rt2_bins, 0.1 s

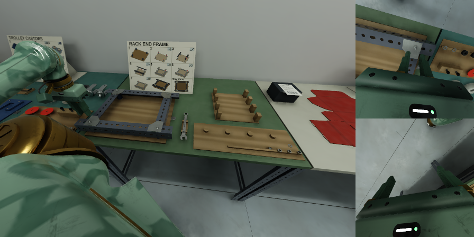R 341 -457 208, 0 -1 -100, 0 100 -1, 110. L 184 584 114, 1 0 -100, -59 81 0, 24. Base. Head 42 46. Camera 180 54 447, 51 47 -72, 67 -74 0

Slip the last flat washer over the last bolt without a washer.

0 128 128 128 128 128 128 0 128 128 128 128 128 128 198 129 125 128 128 128
